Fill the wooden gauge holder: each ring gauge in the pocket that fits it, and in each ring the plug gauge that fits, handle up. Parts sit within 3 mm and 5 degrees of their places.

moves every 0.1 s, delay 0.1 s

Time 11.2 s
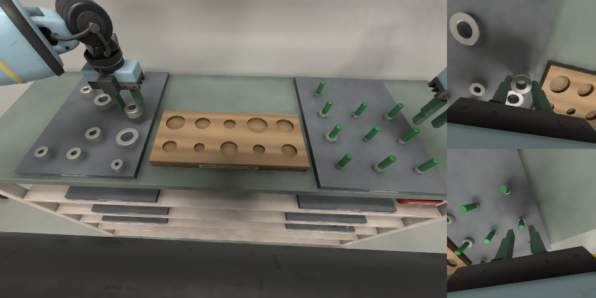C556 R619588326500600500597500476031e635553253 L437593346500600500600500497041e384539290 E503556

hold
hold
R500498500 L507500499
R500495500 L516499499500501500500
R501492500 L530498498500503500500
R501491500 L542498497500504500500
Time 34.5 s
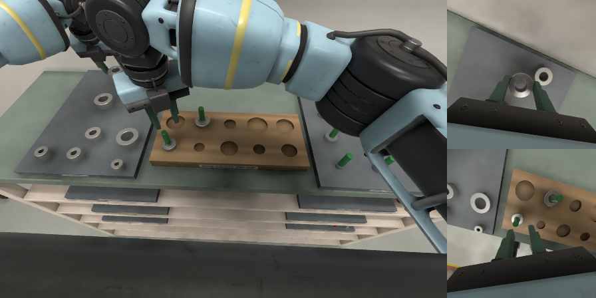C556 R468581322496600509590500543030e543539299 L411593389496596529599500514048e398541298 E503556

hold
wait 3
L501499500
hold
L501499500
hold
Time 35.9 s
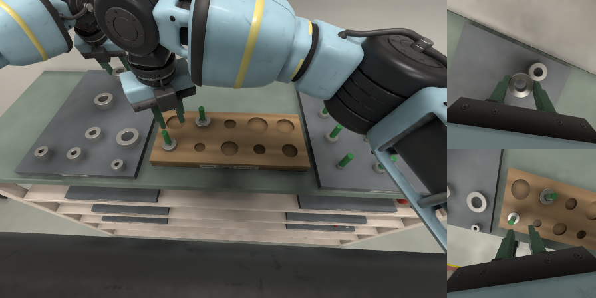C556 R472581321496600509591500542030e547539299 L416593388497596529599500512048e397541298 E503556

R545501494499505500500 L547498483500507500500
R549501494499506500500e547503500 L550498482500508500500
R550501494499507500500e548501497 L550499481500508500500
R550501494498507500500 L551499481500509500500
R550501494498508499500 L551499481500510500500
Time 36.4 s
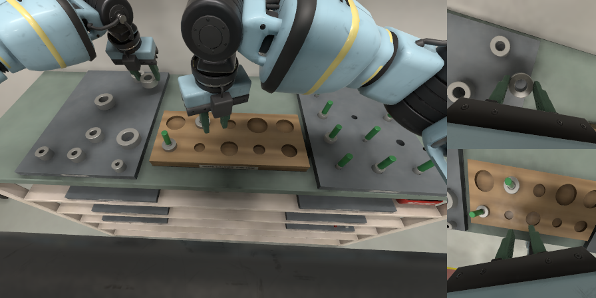C556 R497582318497600508595501532030e570542300 L442593379500595530600500498048e398540298 E503556

R551501494498508499500 L551498481500511499500
R550501494498508500500 L551498481500511499500
R550501494498509500500 L550499481500511500500e520496508
R550501494498509499500e544500480 L551499481500512500500
R550501493498509499500 L550498481500512500500
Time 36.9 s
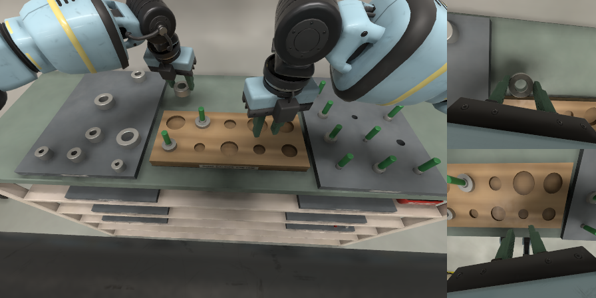C556 R524583314498600505599501517030e595545293 L469593369506595530598500478048e407539302 E503556

R550500494499509499500 L550498481500511500500
R550501494499509500500 L550499481500511500500
R550501494499508500500 L551499481500512499500
R550501493498508499500 L551498481500511499500
R550501494498508499500 L550498481500511500500
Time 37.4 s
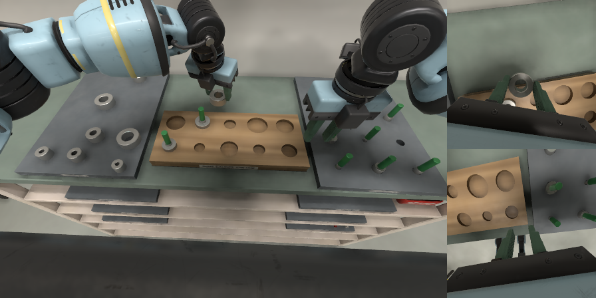C556 R551583311499600503600501501030e617546278 L497593359513595528591500458048e421539306 E503556

R550501494499508500500e530496464 L550498481500510500500
R550501494499508500500 L551499481500510500500
R550500494499507499500 L550499481500509500500
R549501494499506499500 L549498481500508500500
R546502494499505500500 L547499482501507499500
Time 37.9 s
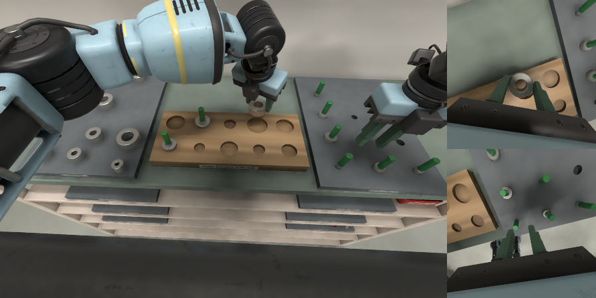C556 R577584308500600501599500487030e633545259 L524592349517595524582500442048e441540307 E503556

R539504495499504500500 L541501485501506499500
R530507496 L533504488500504500500
R517511498500501499500 L520509492500502500500
R508514500 L510513496
R502512500 L503512499
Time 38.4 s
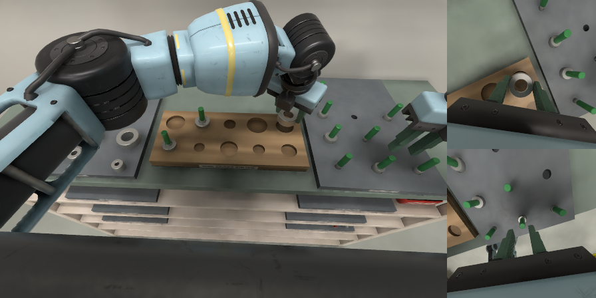C556 R593588306500600500598500482030e639545245 L541595342519595524577500436048e458541303 E503556

R500507500 L501508499
R500504499
hold
R500500500
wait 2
L500500500
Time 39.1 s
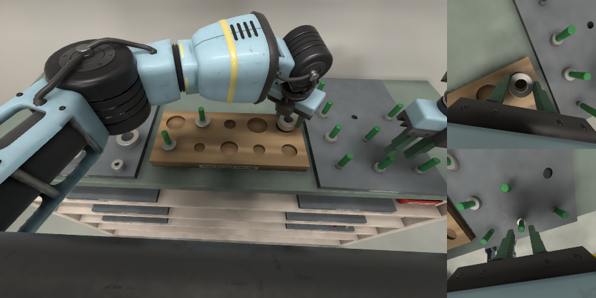C556 R594590306500600500598500482030e639546244 L542598342520595524577500436048e459543303 E503556

hold
hold
L500499500
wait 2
R500504499 L499500500
R499509499 L499501500
R500513499 L499503500
R500515500 L500505500
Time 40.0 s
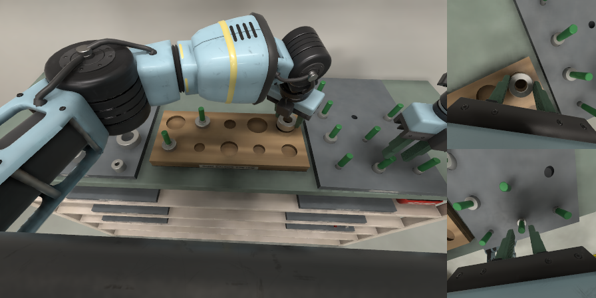C556 R594593305500600500598500482030e639546244 L542599342520595524577500436048e459543303 E503556

R500516500 L500506500
R500515500 L500505500
R500512500 L500504500
R500508499 L500504500
R500504500 L500503500
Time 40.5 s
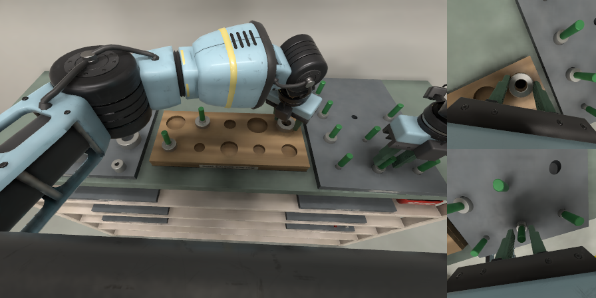C556 R594600305500600500598500482030e639548243 L542602342520595524577500436048e459545303 E503556

R500501500
hold
hold
R500500500500500500470 L500500500500500500514
L500500500500500500511
hold
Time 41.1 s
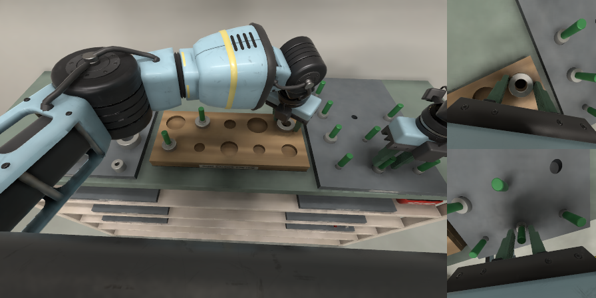C556 R594601305500600500598500482022e639549243 L542603342520595524577500436060e459545303 E503556

hold
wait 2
R500496500 L500496500
R500488500 L499489500
R497478502e499492505 L492483504500499500500
R491470506e496491513 L480481509500498500500
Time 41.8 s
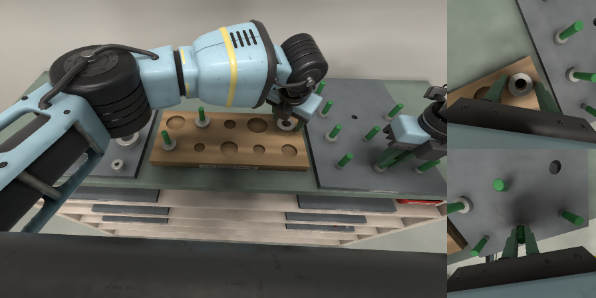C556 R594599305500600500598500482014e639548243 L542601342520595524577500436059e459544303 E503556

R486472509500499500500e494494517 L475485512500497500500
R484483510e493497518 L477492511
R488493507500499500500 L486499506500499500500
L494500503500499500500
hold
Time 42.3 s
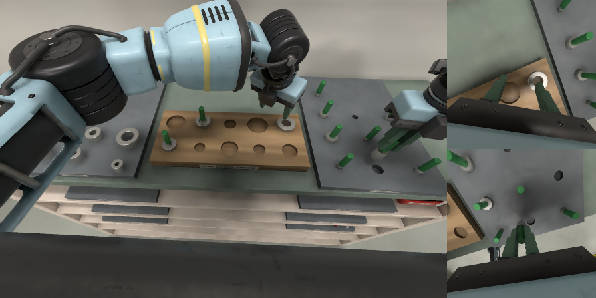C556 R588588309500600500599500483014e637545251 L532594346519595524579500439059e450541305 E503556

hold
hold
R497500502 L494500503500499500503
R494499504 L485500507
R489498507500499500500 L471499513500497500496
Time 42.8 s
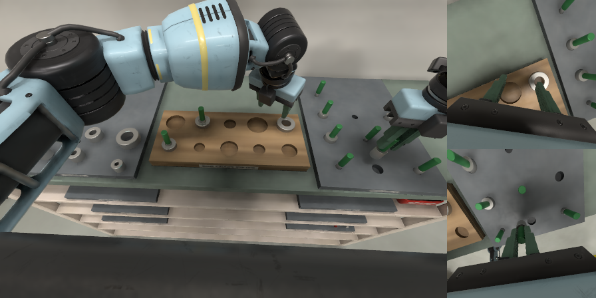C556 R587588309500600500599500483014e636545251 L531594347519595525580500439062e449541306 E503556

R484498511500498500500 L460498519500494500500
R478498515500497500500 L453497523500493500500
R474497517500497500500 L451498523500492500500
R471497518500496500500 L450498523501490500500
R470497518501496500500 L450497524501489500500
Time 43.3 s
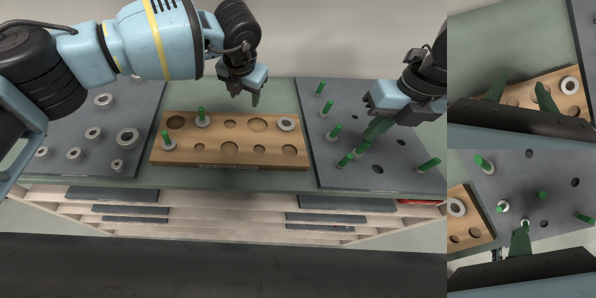C556 R578587316500600500599500487000e631546262 L510593357516595527585500448058e433540307 E503556

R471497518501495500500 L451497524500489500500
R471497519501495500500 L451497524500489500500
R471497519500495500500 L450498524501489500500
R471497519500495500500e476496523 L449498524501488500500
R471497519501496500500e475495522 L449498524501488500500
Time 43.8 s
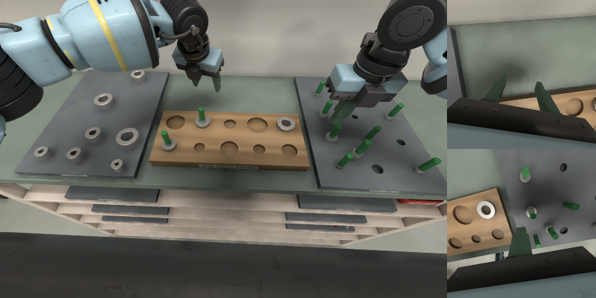C556 R562585326500600501600500496000e619546276 L483591370511595531594500466058e417540305 E503556

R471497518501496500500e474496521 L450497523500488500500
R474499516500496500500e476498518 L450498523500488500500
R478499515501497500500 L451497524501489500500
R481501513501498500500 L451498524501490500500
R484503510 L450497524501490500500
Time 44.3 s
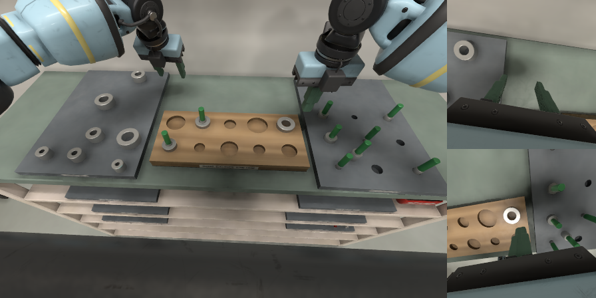C556 R548584336500600501600500503000e606545287 L455591383504594533599500488058e408540302 E503556

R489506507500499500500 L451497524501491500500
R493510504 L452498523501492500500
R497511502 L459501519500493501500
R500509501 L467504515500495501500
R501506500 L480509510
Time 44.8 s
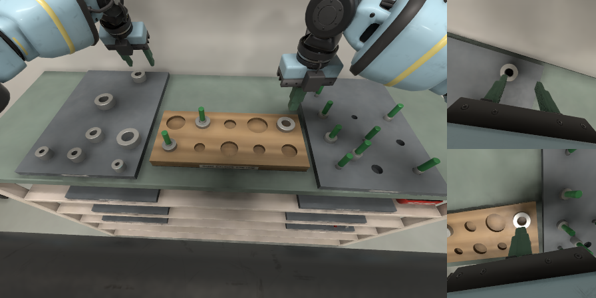C556 R542588339500600502600499504000e601547290 L430590394499594534600500504058e408540302 E503556

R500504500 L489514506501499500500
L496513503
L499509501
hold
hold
